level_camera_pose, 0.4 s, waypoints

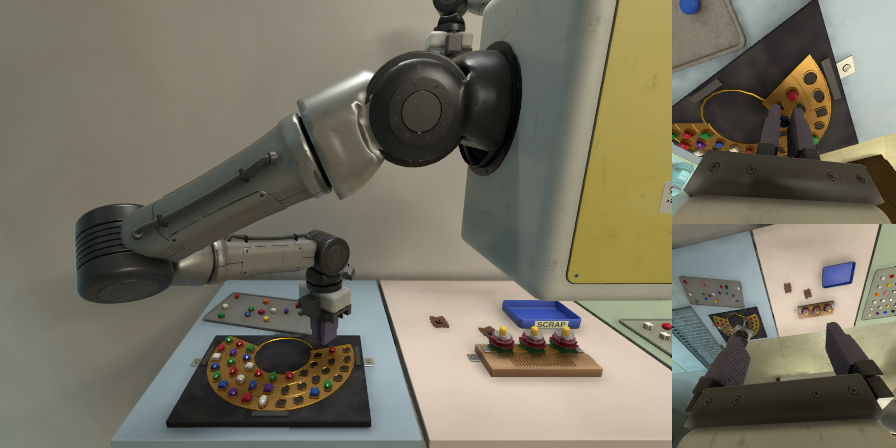R 254 -113 871, 0 100 0, 100 0 2, 94. L -21 390 623, 0 100 1, 76 1 -65, 13. Camera 456, 0 25 97, 100 -1 0
R563472468500600500600500502094 L495597406500600501576501435013

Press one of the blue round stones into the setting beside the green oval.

L501600390501600500581500441000
